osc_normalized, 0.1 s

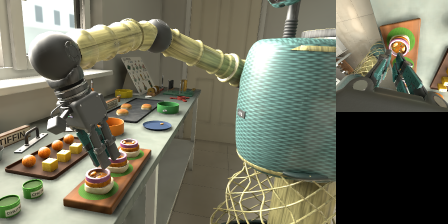R 686 335 98, -36 -14 -92, 65 -74 -14, 15. Camera 639 855 331, -17 -95 -24, -99 16 5

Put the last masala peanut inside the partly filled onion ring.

[-0.045, -0.109, 0.002, -0.007, 0.000, -0.025, 0.73]
